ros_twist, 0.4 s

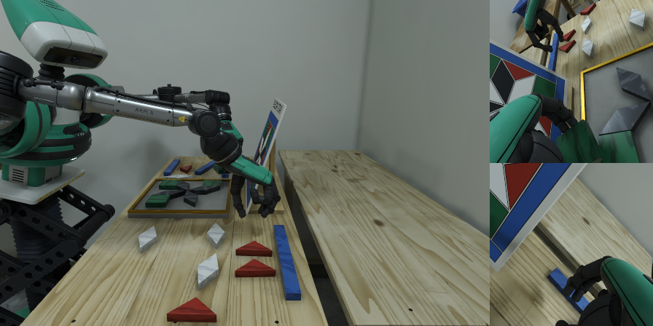R 666 -306 872, -1 0 -100, 97 25 -1, 30, tips 15 25 124, 24 69 125, 6 70 125, -10 40 66, -21 39 60. L 583 -5 886, -1 0 -100, -39 92 1, 49, tips 15 -15 124, 24 -79 125, 6 -79 125, -10 -42 56, -22 -42 51. Base. Camera 652 -926 1155, -1 96 -27, 100 1 0

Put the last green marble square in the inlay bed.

right_twist: {linear: {x: 0.116, y: -0.138, z: -0.035}, angular: {x: 0.00, y: -0.01, z: -0.41}}
right_gripper: {position: 0.031}
right_thumb: {thumb_x: 0.000, thumb_y: 0.000, thumb_z: 0.000}
right_index: {index_x: 0.000, index_y: 0.000, index_z: 0.000}
right_middle: {middle_x: 0.000, middle_y: 0.000, middle_z: 0.000}
right_ring: {ring_x: 0.000, ring_y: 0.000, ring_z: 0.000}
right_little: {little_x: 0.000, little_y: 0.000, little_z: 0.000}
left_twist: {linear: {x: -0.057, y: -0.209, z: -0.015}, angular: {x: -0.01, y: 0.00, z: -0.57}}
left_gripper: {position: 0.034}
left_thumb: {thumb_x: 0.000, thumb_y: 0.000, thumb_z: 0.000}
left_index: {index_x: 0.000, index_y: 0.000, index_z: 0.000}
left_middle: {middle_x: 0.000, middle_y: 0.000, middle_z: 0.000}
left_ring: {ring_x: 0.000, ring_y: 0.000, ring_z: 0.000}
left_little: {little_x: 0.000, little_y: 0.000, little_z: 0.000}
cmd_vel: {linear: {x: 0.000, y: 0.000}, angular: {z: 0.000}}
